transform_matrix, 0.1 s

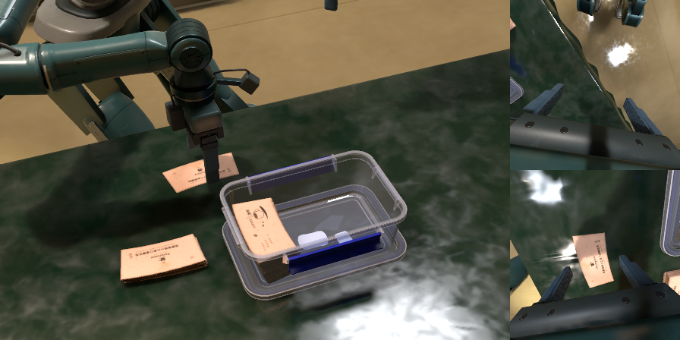R 377 -352 31, 0 -1 -100, 76 -65 0, 86. L 480 -20 191, 0 0 -100, 0 100 0, 110. Camera 923 -1105 801, -39 65 -66, 88 47 -6
right matrix: 0.653 0.758 -0.004 0.377 0.758 -0.653 -0.007 -0.352 -0.008 0.001 -1.000 0.031; gripper: 0.086
left matrix: -1.000 0.000 0.000 0.480 0.000 1.000 0.000 -0.020 0.000 0.000 -1.000 0.191; gripper: 0.110

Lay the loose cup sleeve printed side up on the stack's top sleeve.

right matrix: 0.652 0.758 -0.004 0.377 0.758 -0.652 -0.006 -0.353 -0.008 0.001 -1.000 0.028
left matrix: -1.000 -0.001 0.000 0.480 -0.001 1.000 0.000 -0.020 0.000 0.000 -1.000 0.191
